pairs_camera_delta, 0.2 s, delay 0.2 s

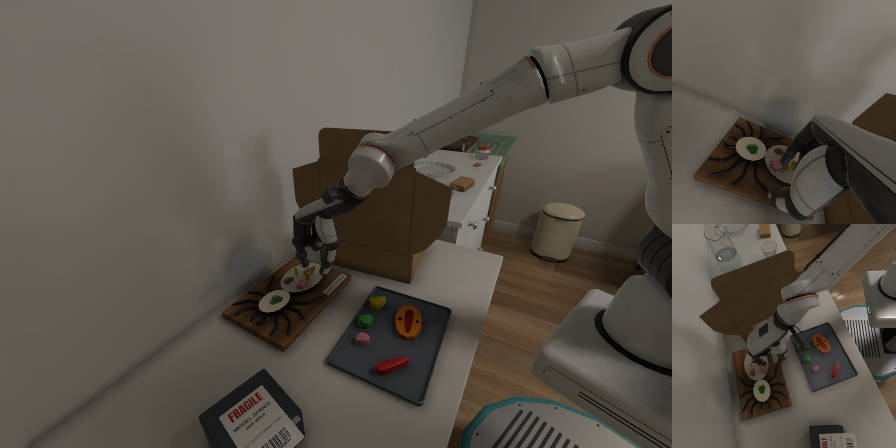R -52 96 736, -4 95 32, -76 -24 60, 22, tips 21 36 176, 21 98 178, 9 61 105, -14 57 93, -31 56 84. Camera 549, -3 -89 -46

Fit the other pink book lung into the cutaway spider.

position x=+32 y=+2 z=-48 rotation rx=-0.5 ry=+13.7 rz=+5.3 grip=-1 thumb thumb_x=+0 thumb_y=+0 thumb_z=+0 index index_x=+0 index_y=-1 index_z=+0 middle middle_x=+0 middle_y=+0 middle_z=+0 ring ring_x=+0 ring_y=+0 ring_z=+0 little little_x=+0 little_y=+1 little_z=+0
